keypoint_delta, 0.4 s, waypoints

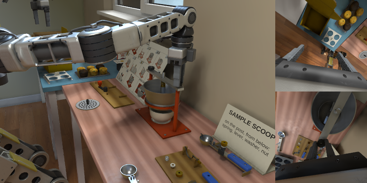R 140 292 771, 0 100 0, 47 0 88, 25. L -525 195 1404, 0 100 0, 74 0 -67, 110. Base. Camera 494, 0 39 92, 100 -1 0

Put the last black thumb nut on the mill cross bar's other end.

R500500500502500535498500465 L500500500 B500500500
